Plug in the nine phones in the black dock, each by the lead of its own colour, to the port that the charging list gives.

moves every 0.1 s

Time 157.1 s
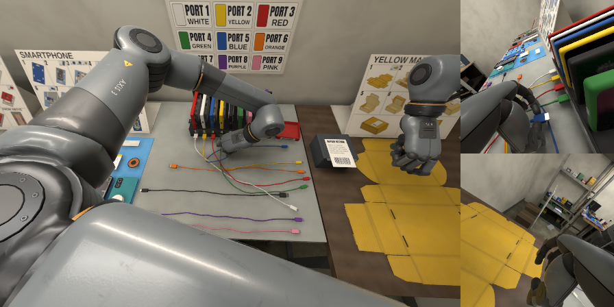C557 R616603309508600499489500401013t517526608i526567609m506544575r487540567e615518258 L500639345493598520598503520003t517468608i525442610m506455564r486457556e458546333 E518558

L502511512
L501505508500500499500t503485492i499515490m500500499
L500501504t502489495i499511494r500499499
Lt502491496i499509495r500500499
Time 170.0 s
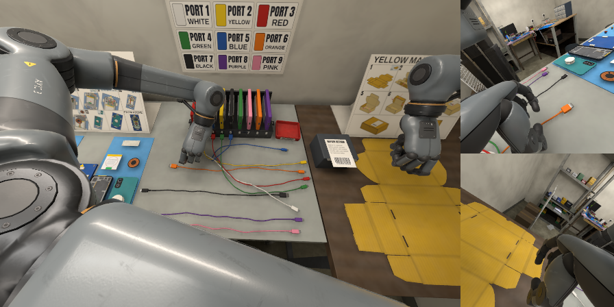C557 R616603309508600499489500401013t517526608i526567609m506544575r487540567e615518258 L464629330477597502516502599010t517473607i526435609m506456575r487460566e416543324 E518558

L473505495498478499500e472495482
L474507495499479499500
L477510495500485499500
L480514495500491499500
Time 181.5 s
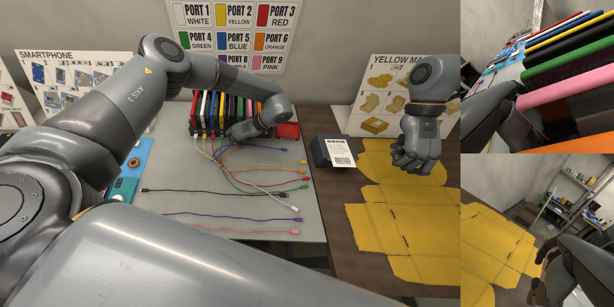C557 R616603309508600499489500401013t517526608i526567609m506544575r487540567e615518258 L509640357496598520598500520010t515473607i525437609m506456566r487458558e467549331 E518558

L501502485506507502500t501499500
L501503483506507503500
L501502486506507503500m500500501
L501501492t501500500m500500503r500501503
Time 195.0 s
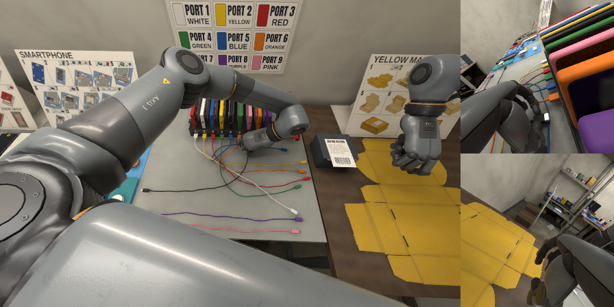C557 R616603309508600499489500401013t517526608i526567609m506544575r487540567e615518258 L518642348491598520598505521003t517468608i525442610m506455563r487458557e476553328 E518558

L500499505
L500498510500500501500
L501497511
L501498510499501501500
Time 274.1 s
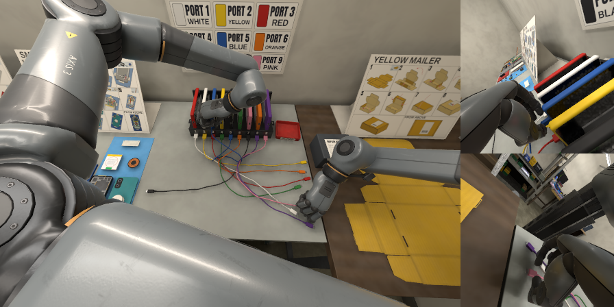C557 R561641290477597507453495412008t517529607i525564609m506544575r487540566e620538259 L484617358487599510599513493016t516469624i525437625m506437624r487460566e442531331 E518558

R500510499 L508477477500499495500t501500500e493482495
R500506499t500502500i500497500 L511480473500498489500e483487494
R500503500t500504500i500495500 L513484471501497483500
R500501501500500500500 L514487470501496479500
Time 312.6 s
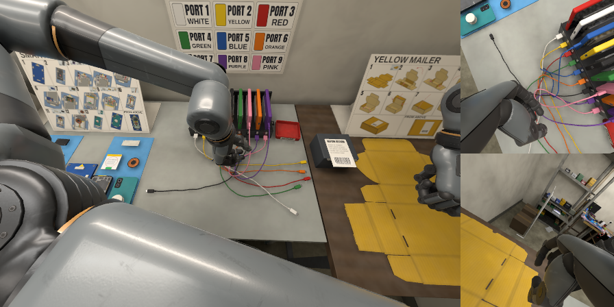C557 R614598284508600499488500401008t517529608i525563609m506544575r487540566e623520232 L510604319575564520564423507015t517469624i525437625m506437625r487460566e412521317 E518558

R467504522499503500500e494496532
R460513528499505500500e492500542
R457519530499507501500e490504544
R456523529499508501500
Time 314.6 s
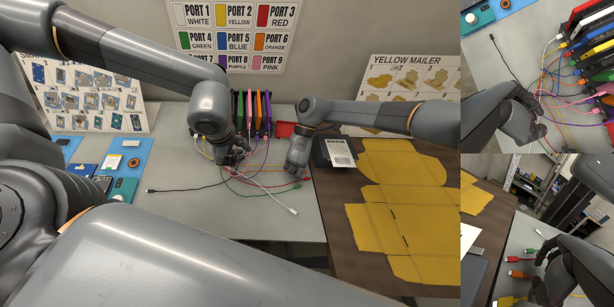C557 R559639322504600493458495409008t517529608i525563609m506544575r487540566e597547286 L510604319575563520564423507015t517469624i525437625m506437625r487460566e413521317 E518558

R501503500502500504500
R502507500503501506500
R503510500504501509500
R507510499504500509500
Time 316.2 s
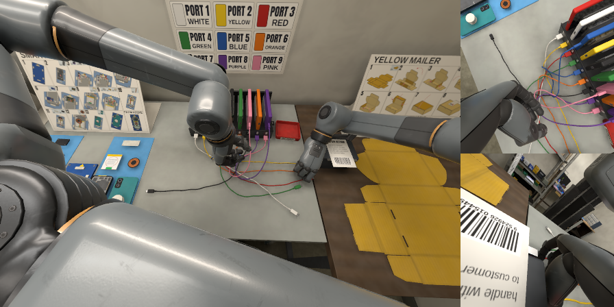C557 R567644322488599501458496409004t517531608i525560609m506544575r487540566e605551278 L510604319575563520564423507015t517469624i525437625m506437625r487460566e413521317 E518558

Rt500504500i499496500
Ri499495500
Rt500502500
Rt501500499i500499499
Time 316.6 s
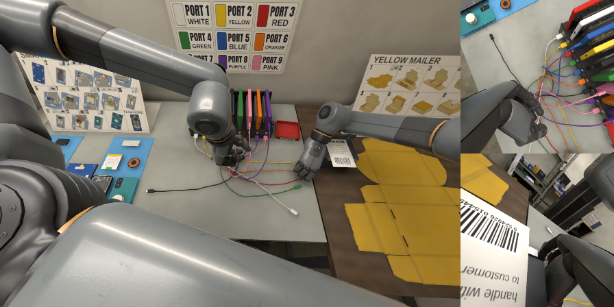C557 R567644322488599501458495409000t517533608i525557609m506544575r487540566e605551278 L510604319575563520564423507015t517469624i525437625m506437625r487460566e413521317 E518558

Rt501505497i500494497m500500498r500500498
R500501500t501510496i499491495m500500497r500500497
Rt501511495i499489494m500500497
Rt502511495m500500497r500500497
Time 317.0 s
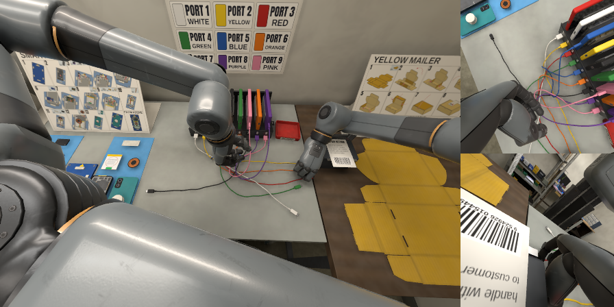C557 R567644322488599501458495409000t517534607i525556609m506544571r487540564e605551278 L510604319575563520564423507015t517469624i525437625m506437625r487460566e413521317 E518558

Rm500500497r500500497
Rm500500497
Rm500500497r500500497
hold
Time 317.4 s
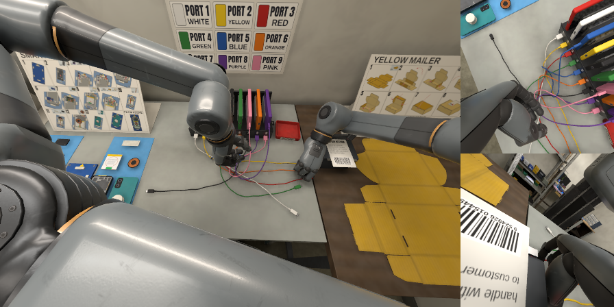C557 R567644322488599501458495409000t517534607i525556609m506544568r487540560e605551278 L510604319575563520564423507015t517469624i525437625m506437625r487460566e413521317 E518558

R500500500m500500497r500501497
R500498500
R500494500
R499488500t502510496i499490495m500501498r500501499
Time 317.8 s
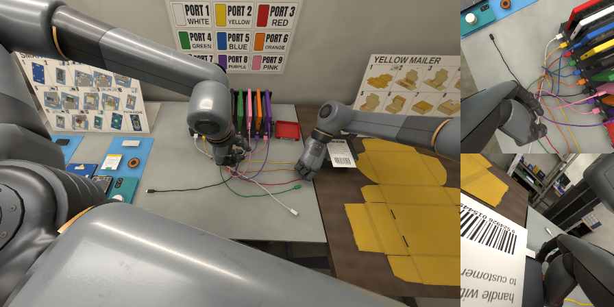C557 R567642321488599501458495409000t517534607i525556609m506544565r487541558e606550278 L510604319575564520564423507015t517469624i525437625m506437625r487460566e413521317 E518558

R498483499500500501500
R496480499502496502500r500501499
R495479499504491504500i499491494r500501499
R493479499505485506500
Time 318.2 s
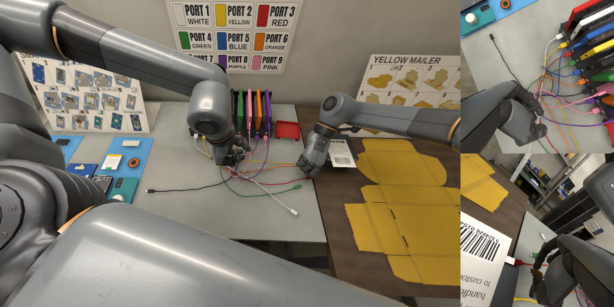C557 R565634321483598504467498406000t517534608i525556610m506545564r486543556e608545276 L510604319575563520564423507015t517469624i525437625m506437625r487460566e413521317 E518558

R492480498507480507500e501484498
R490481498508478508500 Le501497500
R488482498508478508500
R487483498508478508500
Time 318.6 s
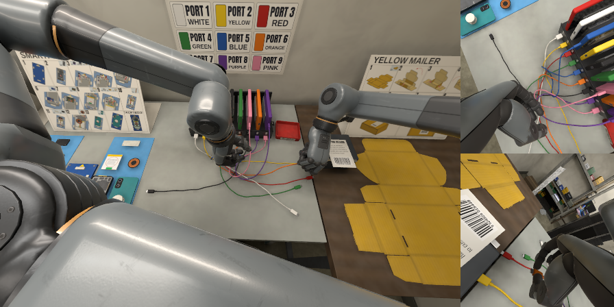C557 R560626321469595508499508400000t517534608i525556610m506545564r486543556e608539275 L510605319575563520564423507015t517469624i525437625m506437625r487460566e413520317 E518558

R486485498508478509500
R485486498508479509500
R484487499508479508500
R483488499509478508500
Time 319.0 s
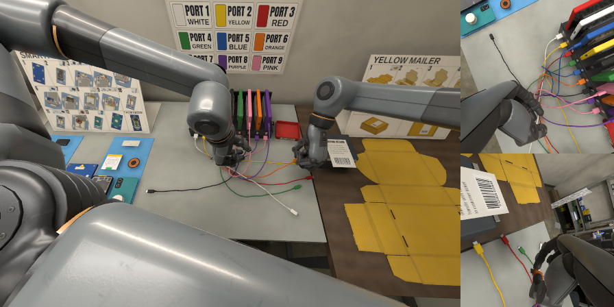C557 R554620320456590508525520405000t517534608i525556610m506545564r486543556e609536274 L510605319575564520564423507015t517469624i525437625m506437625r487460566e413520317 E518558

R482489498509478508500
R481490498508479508500
R481491498508479508500
R480492499509478509500
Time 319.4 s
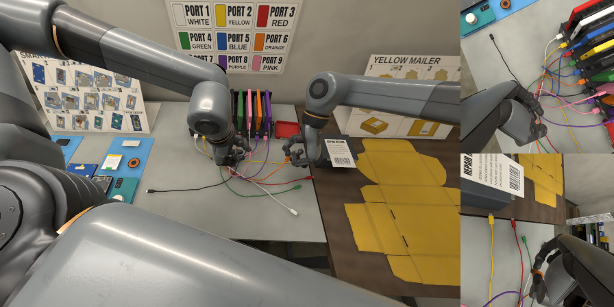C557 R544615319443582502553539425000t517534608i525556610m506545564r486543556e609535274 L510605319575564520564423507015t517469624i525437625m506437625r487460566e413520317 E518558

R480493500509478509500
R480494500508478508500
R480495501508479508500
R479496502509479509500
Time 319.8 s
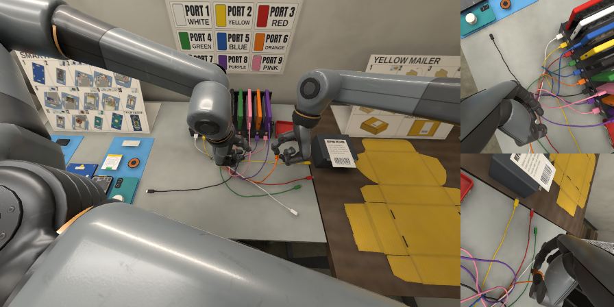C557 R535612319433574491568555451000t517534608i525556609m506545564r486543556e608535276 L510605319575564520564423507015t517469624i525437625m506437625r487460566e413520317 E518558

R478497504509479509500 L501500500500500501500
R479498505508480507500e492501508 L502500500500500502500
R479500508507483506500e490501510 L502500501500500502500
R480501509505488505500 L502500502500500502500
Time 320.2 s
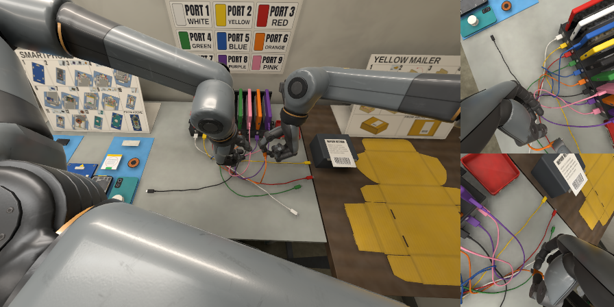C557 R526612321430568480571566477000t517534608i525556609m506545564r486543556e604536279 L510605319573565520566425507015t517469624i525437625m506437625r487460566e415520318 E518558

R481501509503494503500 L503500501500500502500
R485502508501498501500 L503501500500500502500
R488502507 L502500501500500502500
R492501505 L502500501
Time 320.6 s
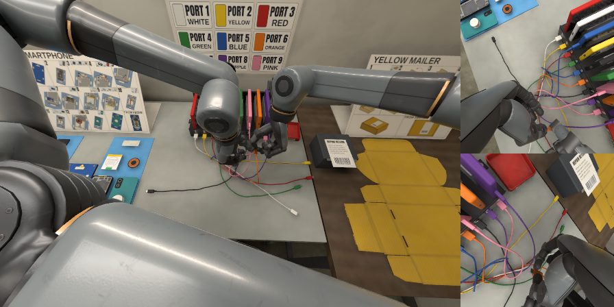C557 R520612324430567478571568481000t517534608i525556609m506545564r486543556e599538284 L511605319571567519568427507015t517469624i525437625m506437625r487460566e417520319 E518558

R496501504
hold
R499500500
hold
hold
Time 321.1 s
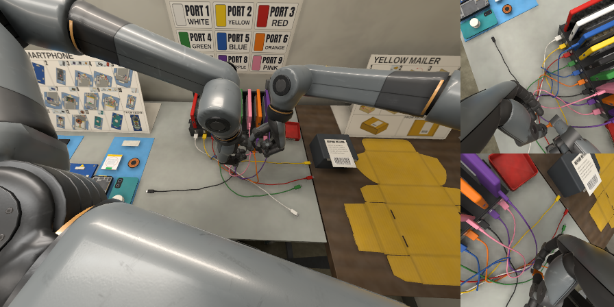C557 R519613325430567478571568481000t517534608i525556609m506545564r486543556e598538285 L512605320571568519568427507015t517469624i525437625m506437625r487460566e418520320 E518558

L501502501501502500500
L503505503503505500500
L507508506504508500500
R501500500 L510511508504509500500
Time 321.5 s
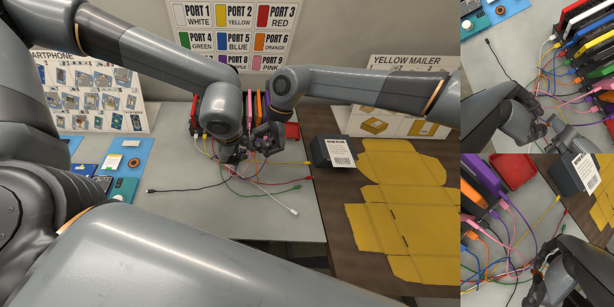C557 R519613326430568478571568481000t517534608i525556609m506545564r486543556e598538285 L513607321572567517568427499015t517469624i525437625m506437625r487460566e420521321 E518558

L510511508503506500500
L509509506502502500500
L507506504
L505503502
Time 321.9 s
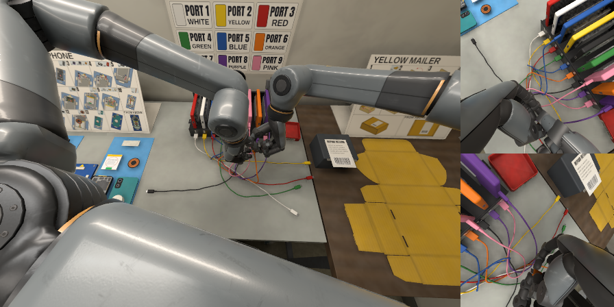C557 R519613326430568478571568481000t517534608i525556609m506545564r486543556e598538284 L517611323573566515568427494015t517469624i525437625m506437625r487460566e424523324 E518558

L502501501
hold
hold
Lt500495500i499506500m500505500
L500500500
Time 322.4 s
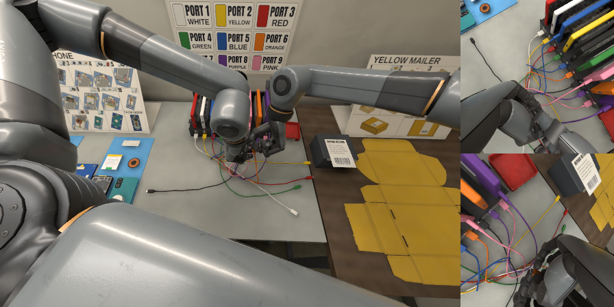C557 R519613326430568478571568481000t517534608i525556609m506545564r486543556e598538284 L518611324573566515568427494013t517468624i525439625m506438625r487460566e425523324 E518558

Lt500501500i499507500m500506500
Lt500502500i499507500m500506500
Li500502499m500506500
Lt501496499i500504498m500501499
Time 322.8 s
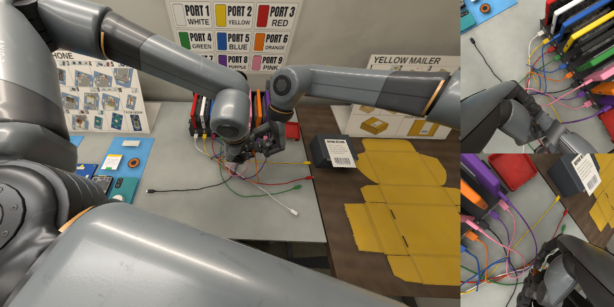C557 R519613326430568478571568481000t517534608i525556609m506545564r486543556e598538284 L518611324573566515568427494007t516469624i524444626m506446625r487460566e425523324 E518558

Lt501490498i500505498m500501498r500499499
Lt502485496i499508497m500503497r500500497
Li499509497m500504498
Lt501490497i499508497r500500497
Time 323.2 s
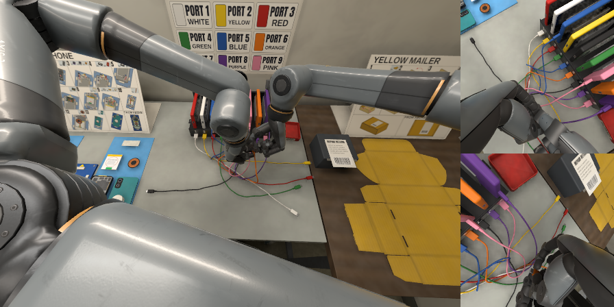C557 R519613326430568478571568481000t518534608i525556609m506545564r486543556e598538284 L518611324573566515568427494002t517465623i524444625m506447623r487460564e425523324 E518558

Lr500500497
Lr500500497
Lr500500497
hold
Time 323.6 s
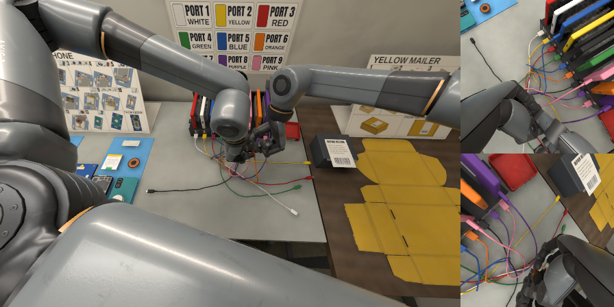C557 R519613326430568478571568481000t518534608i525556609m506545564r486543556e598538284 L518611324573566515568427494002t516465623i524445625m506447623r487460561e425523324 E518558

Lr500499497
Rt500505498i499496498
Rt501500500i500499500
Rt500499500i500501500 Lr500499499
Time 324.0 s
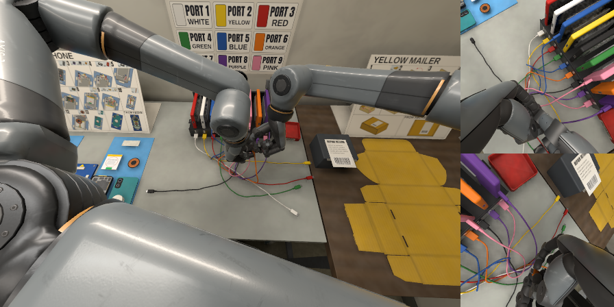C557 R519613326430568478571568481001t518533608i525556609m506545564r486543556e598538284 L518611324573566515568427494002t516465623i524444625m506447623r487459558e425523324 E518558

Rt500498500i500502500
Rt499498500i500503500
Rt500497500i501503500
Rt500494501i501506500m500499504r500499504
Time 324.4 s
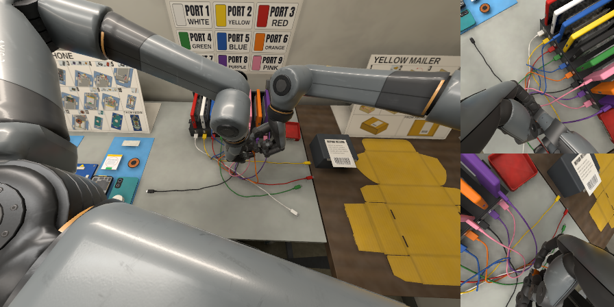C557 R519613326430568478571568481004t518531608i525559609m506545564r486543556e598538284 L518611324573566515568427494002t516464623i524445625m506447623r487458557e425523324 E518558

Rt500495500m500499507r500497506
Rt499497499m500499507r500497507
Rt500502499m500500506r500499506
Rm500500504r500500504
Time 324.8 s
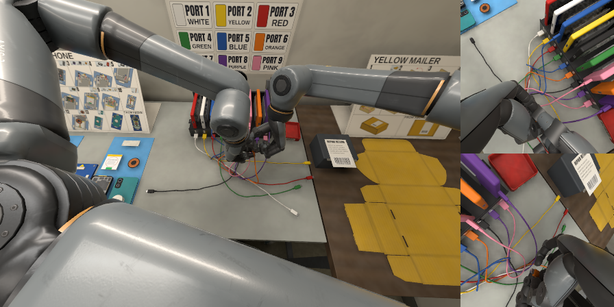C557 R519613325429567478571568481010t517527608i525564609m506543572r487540564e598538284 L518611324573566515568427494002t516464623i524445625m506447623r487458557e425523324 E518558

Rm500500503
Rt500501500r500500501
Rr500500501
Rm500501501
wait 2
R503497502m500500501 Lt502484495i499511496m500506497r500499500
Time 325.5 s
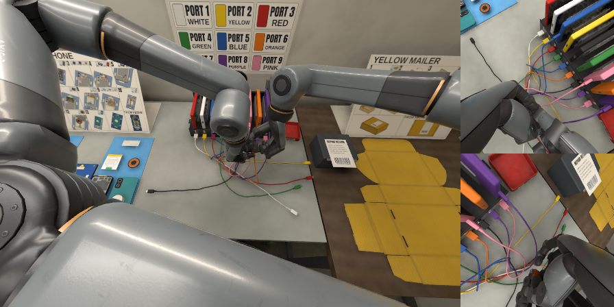C557 R519613326430568478571568481009t518529608i525564609m506544575r487540567e598538284 L518611324573566515568427494002t516464623i524445625m506447623r487458557e425523324 E518558

R508494504 Lt503479492i499513495m500508496
R517490505 Li499513495
R526488504 Li499514495m500509496
R533489500499504498500m500500499
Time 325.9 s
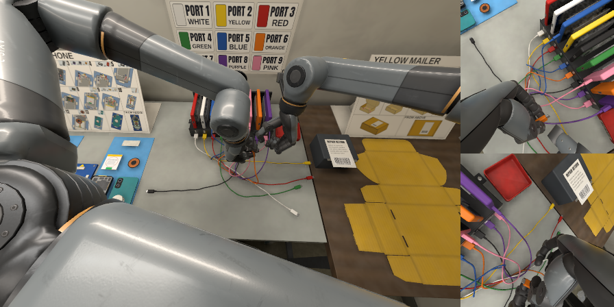C557 R526609327430568478571568481008t518529608i525564609m506544576r487540567e602537281 L518611324573566515568427494000t516463623i524446625m506448623r486457557e425523324 E518558

R536491495498508495500 L501500500500500501500t504479492
R537492491497514492500 L502500502500499504500i499514494m500509495r500500499
R537493488495518489500e513484482 L504500505500499509500
R536494485494519488500 L507501510499498516500
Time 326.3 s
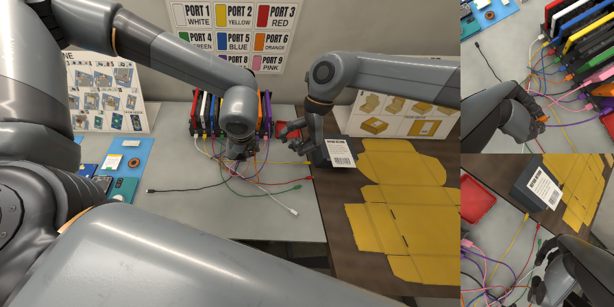C557 R544605324436576490573556461008t518529608i525564609m506544575r487540567e609531273 L519612326566573516575434495000t516464623i524447625m506448623r486457556e429522326 E518558

R535495484495520488500 L511503515499496521500
R535497483495520488500 L514504518499496524500t504476491i499515494m500510495
R534497481495519489500 L514506518499496525500t504478491i499514494m500509495
R533497480494519489500 L513507519499496524500e558507502
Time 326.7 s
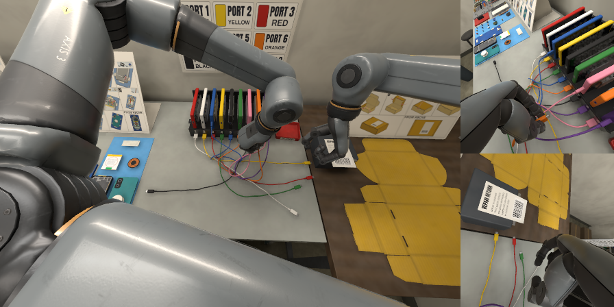C557 R559604316448586502565541436008t518529608i525564609m506544575r487540567e614527264 L523615333535592517593464501000t516463623i524446625m506448623r486457556e451523330 E518558

R532497480494520488500 L512507519499496524500e557508497
R532497480494520488500 L511508520499496523500e555514494
R532497480495520488500 L511509520500496522500e549520492
R532497480495520488500 L509509520500497517500t504475490i499516494m500511495
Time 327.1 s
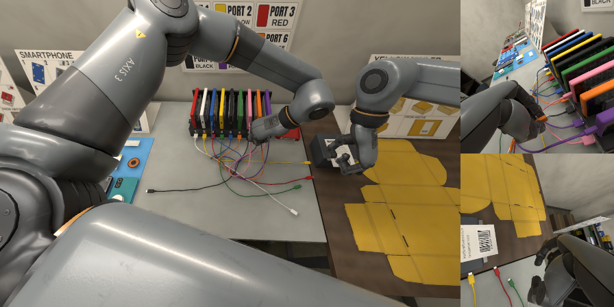C557 R574603307466594508548525416008t518529608i525564609m506544575r487540567e618524256 L527618342501599516600498507000t516463623i524446625m506448623r486457556e474529328 E518558

R532498481494519488500 L507509519500498511500t504472488i499518493m500512494
R531498481494519488500 L504507517t505469486i498520492m500513493
R531498481495520488500e505495482 L501506514501500501500i498520491m500514492
R531498480495520489500 L500504510t505472487i498519492m500513493
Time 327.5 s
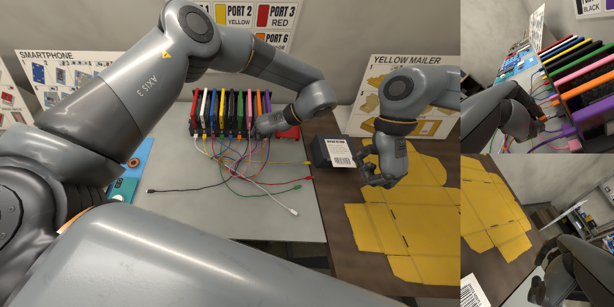C557 R589602299486599508524511404008t518529608i525564609m506544575r487540567e621523248 L528622348494599516600505508000t516463623i524447626m506449624r486457556e482535326 E518558

R532498480495520489500 L501502505t504477491i499516494m500510495
R532498480494520488500 L501501502
R532498481494519488500
R531499482496515491500
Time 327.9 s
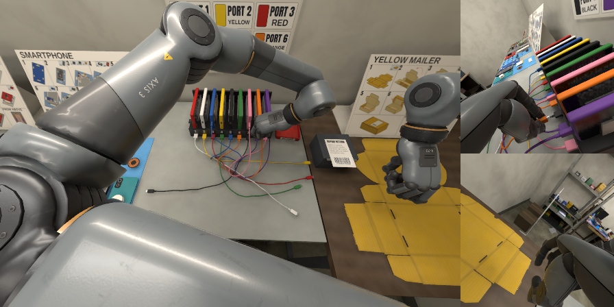C557 R603601290504600502497502400008t518529608i525564609m506544575r487540567e623523240 L528622349494598516600505508000t516464624i524448626m506449624r486457556e483536325 E518558

R530499482497511493500
R527498484498506496500
R522498487499503498500
R514499491
